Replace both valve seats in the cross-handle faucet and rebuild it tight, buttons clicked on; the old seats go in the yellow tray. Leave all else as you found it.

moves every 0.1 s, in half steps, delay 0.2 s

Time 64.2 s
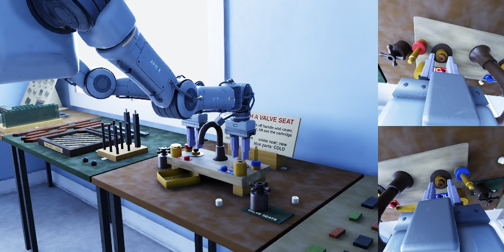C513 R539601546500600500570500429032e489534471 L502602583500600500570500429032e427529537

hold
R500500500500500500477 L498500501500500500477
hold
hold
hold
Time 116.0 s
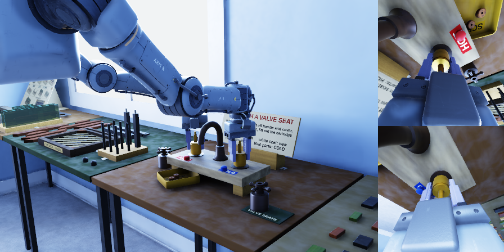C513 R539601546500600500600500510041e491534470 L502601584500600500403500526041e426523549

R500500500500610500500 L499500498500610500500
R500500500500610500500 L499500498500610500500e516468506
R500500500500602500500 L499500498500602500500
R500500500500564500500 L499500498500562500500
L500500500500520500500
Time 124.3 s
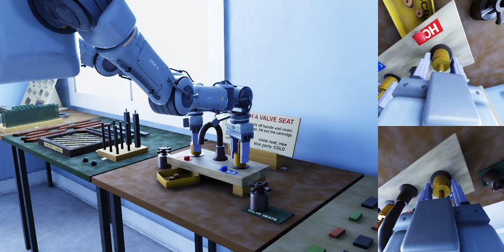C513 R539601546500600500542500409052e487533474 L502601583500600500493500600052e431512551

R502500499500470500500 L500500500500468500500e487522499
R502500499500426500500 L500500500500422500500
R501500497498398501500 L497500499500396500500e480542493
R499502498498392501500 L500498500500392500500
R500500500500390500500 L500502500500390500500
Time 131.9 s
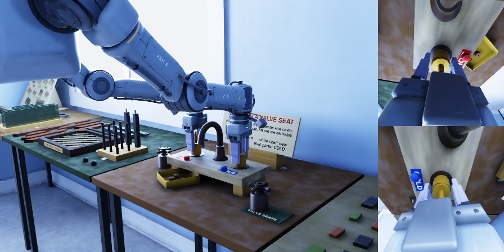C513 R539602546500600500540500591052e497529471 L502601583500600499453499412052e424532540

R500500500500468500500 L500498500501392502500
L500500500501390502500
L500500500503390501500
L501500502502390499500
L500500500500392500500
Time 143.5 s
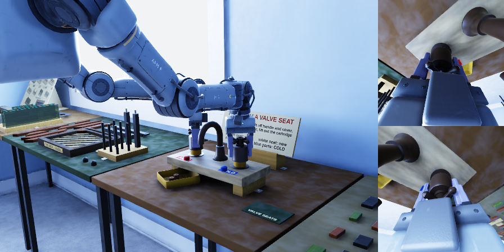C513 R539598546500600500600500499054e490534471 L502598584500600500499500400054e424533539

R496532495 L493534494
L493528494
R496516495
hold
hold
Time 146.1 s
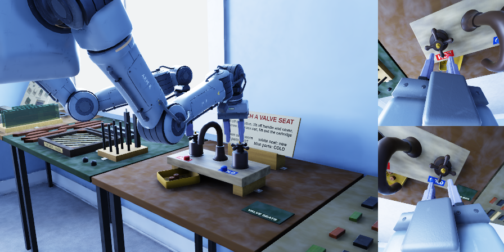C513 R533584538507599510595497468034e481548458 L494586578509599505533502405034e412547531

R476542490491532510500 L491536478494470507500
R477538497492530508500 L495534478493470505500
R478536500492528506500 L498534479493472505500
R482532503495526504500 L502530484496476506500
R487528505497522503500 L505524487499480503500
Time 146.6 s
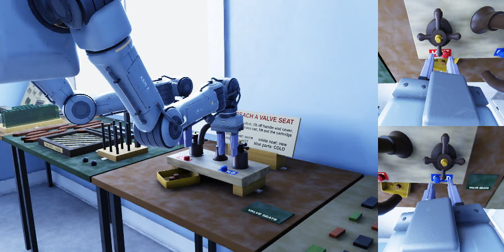C513 R527595536501600502581500442034e479548458 L492596572502600501559499419034e412548529

R493524503498518501500 L504518490500484500500
R495518504500514500500 L503516492499488503500
R496514502500508500500 L502510495499492503500
R499506503500504500500 L504504498500496500500
R500504500
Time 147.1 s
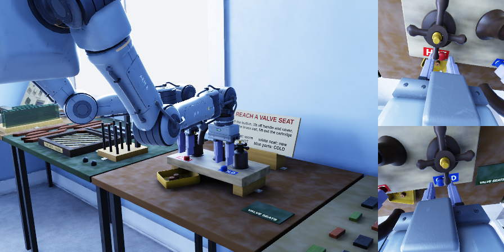C513 R525601537500600500571500429034e478548460 L493601569500600500570500428034e413547528

hold
hold
hold
hold
R500510500 L500512500
R497522499 L500522500
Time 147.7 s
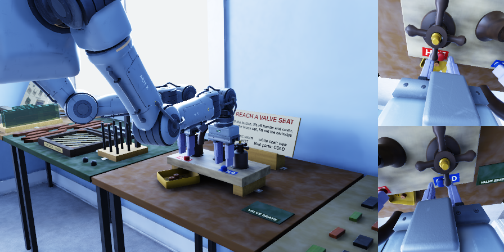C513 R525601537500600500570500429034e478548460 L493601569500600500570500428034e413547528

R497524499 L499524498
R499516498 L500518500
R502508499
hold
L500500500
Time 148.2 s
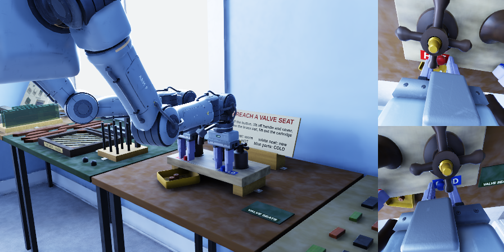C513 R524606537500600500571500429034e478548460 L493606569500600500570500428034e414547527

R500500500500500500476 L500502500500498500476
hold
hold
hold
hold
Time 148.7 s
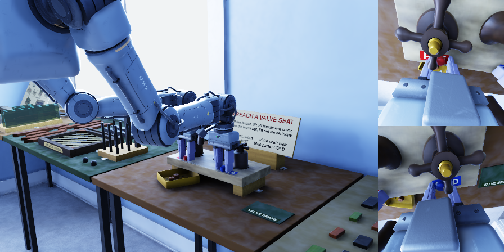C513 R525606537500600500571500429025e478548460 L493606569500600500570500429034e414547527

hold
hold
hold
R501478502 L500478500
R503456503 L501454502
R507438506504500498500 L505436507501500497500
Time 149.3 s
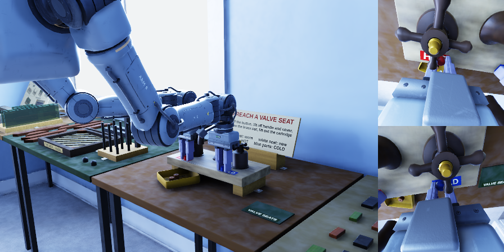C513 R524604537500600500571500429021e478548460 L493604569500600500570500429021e414547527

R509428507505500496500 L506428508502500495500
R510430509507500495500 L507432510504502494500
R515440511510500493500 L510442513507500491500
R526452515513500490500 L517454525509500485500
R535462522515500489500 L521466534511500485500
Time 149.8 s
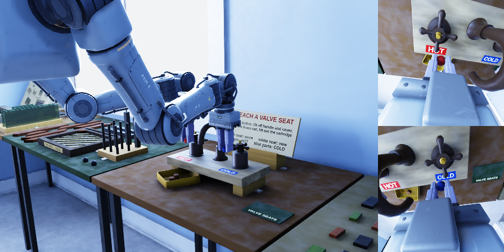C513 R527587539504600506571501429021e480548459 L495587572506600504570499429021e413547530

R539468525508500492500 L523470540508500492500
R539474525497500499500 L524472542503500503500
R535480522494502500500 L522476536500500506500
R526484515496502500500 L515482526500500504500
R511492506498500501500 L505492513
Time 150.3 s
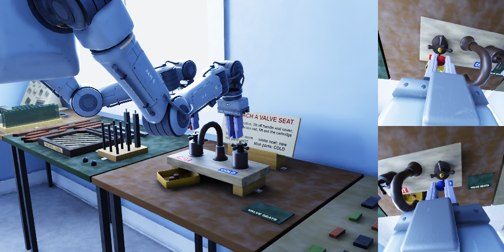C513 R537578545509599510570500429021e486542465 L501578582510599509570499429021e418541535

R503498501
hold
hold
hold
R502510499489500509500 L500512500491500510500
R502520499481500517500 L500520500482500519500
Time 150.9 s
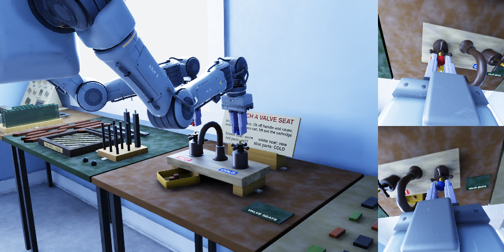C513 R539577546509599509570500429021e487540466 L502577584509599509570500429021e420539536

R503518503488500514500 L503518503486500513500
R500518500 L500518500
R496520495 L496522495
R497520499 L499520498
R500522500 L500522500
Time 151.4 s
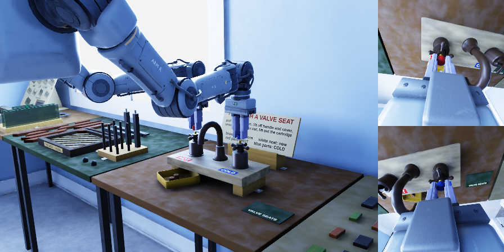C513 R539583546500600500570500429021e489534471 L502583583500600499570500429021e425533538

R496528495 L496528495
R493526494 L495524493
R493526494 L493526494
R492526492 L491528493
L491526493
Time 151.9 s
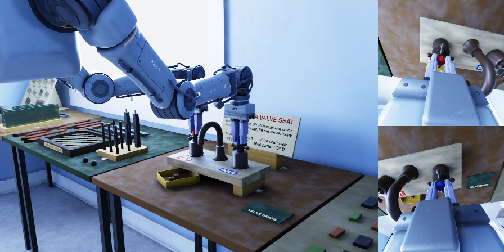C513 R539585546500600500570500429021e488535470 L502586584500600500570500429021e424534537

R496516495 L494516496
R499506498 L497506497
R499504498 L497504499
hold
hold
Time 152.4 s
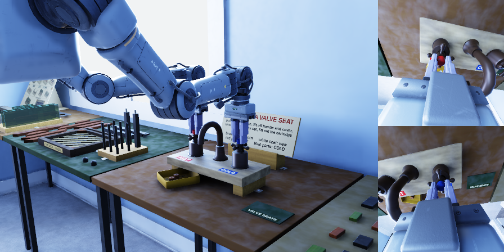C513 R539585546500600500570500429021e488535471 L502586584501600500570500429021e425534537

R500498500 L500498500
R500494500 L500494500
R501494502
hold
hold
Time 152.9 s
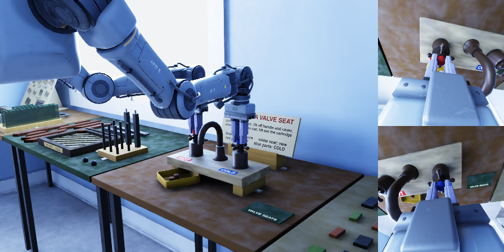C513 R539585546500600500570500429021e488535471 L502586584500600500570500429021e425533537

R501496502 L500496500
R500500500500500500513 L500500500500500500513
hold
hold
hold
hold
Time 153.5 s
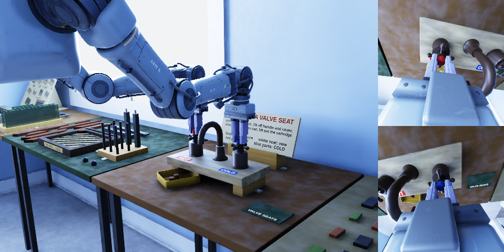C513 R539585546500600500570500429021e488535471 L502586583501600500570500429021e425533537

hold
R499498498500500500526 L499498498500500500526
R498482496505500496500 L495482498504500494500
R496466491512500493500 L490466496508500488500
R489466483519500488500 L483464490511500480500
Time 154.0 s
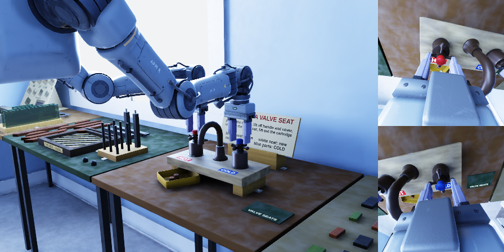C513 R539583546501600502570500429060e488536470 L502584583502600501570499429060e423535537

R487470479525500483500 L480468484513500475500
R483470475526500485500 L474470480515500474500
R481468471524500485500 L470468480513500475500
R479466470519500488500 L467466479510500478500
R478468468516500491500 L465468480508500483500
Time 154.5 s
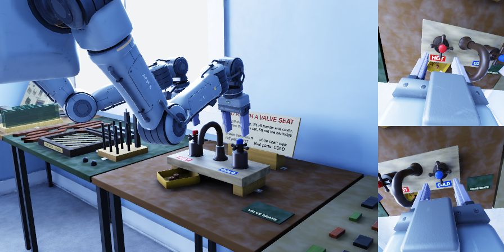C513 R536575541513597521571506429060e482547459 L497575580522597512569493428060e412547532

R485474474512500493500 L473472483506500489500
R490482482508500494500 L483482490505500491500
R495490493 L494492496
R499496498502500499500
hold
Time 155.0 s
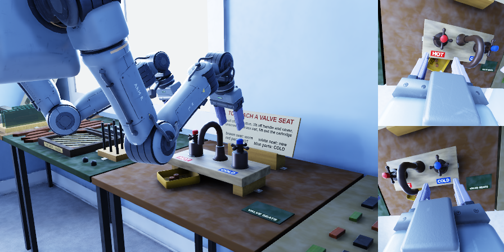C513 R531568534521592533571509430060e475555447 L489568575534592518568489428060e399555526

R500502500 L500500500
hold
hold
hold
hold
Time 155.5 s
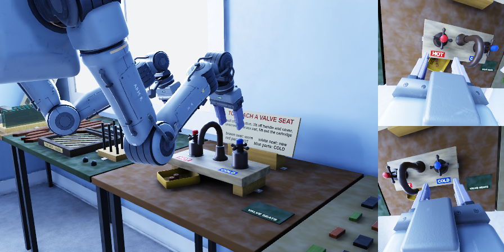C513 R531568534521592533571509430060e475555447 L489568575534592518568489428060e399555526

hold
hold
hold
hold
hold
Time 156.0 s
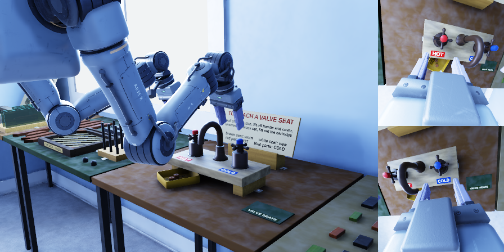C513 R531568534521592533571509430060e475555447 L490568575534592518568489428060e399555526

hold
hold
hold
hold
hold
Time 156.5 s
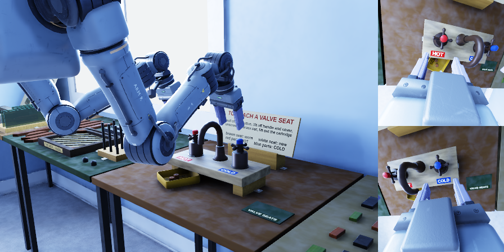C513 R531568534521592533571509430060e475555447 L490568575534592518568489428060e399555526

done
